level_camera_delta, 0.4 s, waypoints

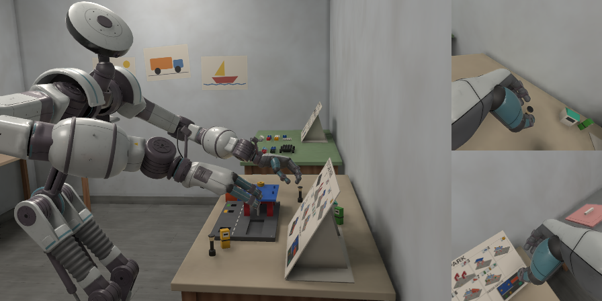R 41 348 1132, 66 59 47, 59 0 -81, 49, tips 21 23 153, 30 93 154, 6 93 154. L 263 505 1844, 41 57 -71, -86 0 -51, 33, tips 22 -31 153, 30 -85 155, 6 -85 154. Base. Camera 601, -1 20 98, 100 4 0

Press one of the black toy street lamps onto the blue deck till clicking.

R500500500500500500501t500500500i500500500m500500500 L507508508500499499500t500500500 B500500500
